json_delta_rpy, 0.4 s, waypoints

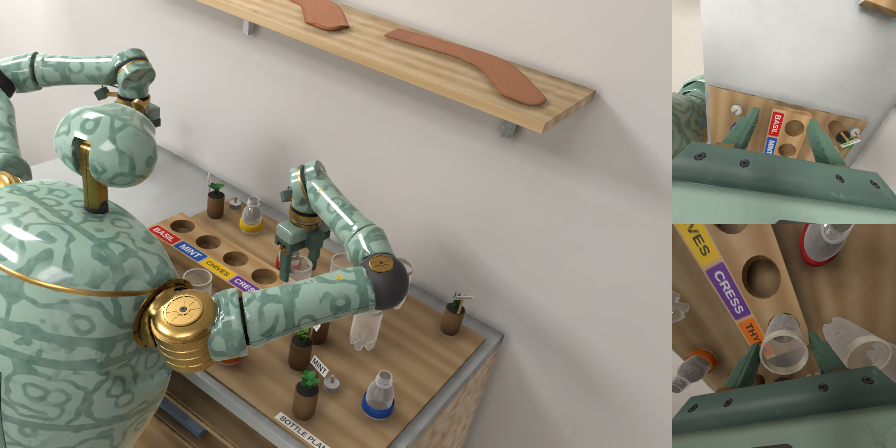R 488 -167 111, 0 0 -100, 98 -17 0, 66. L 434 285 201, 0 0 -100, 100 0 0, 67. Base. Camera -441 -801 929, 73 44 -52, 59 -80 15

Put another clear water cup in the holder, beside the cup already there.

{"right": {"position": {"x": 2.4, "y": -33.1, "z": 36.7}}, "left": {"position": {"x": 0.1, "y": -0.1, "z": 0.0}}}
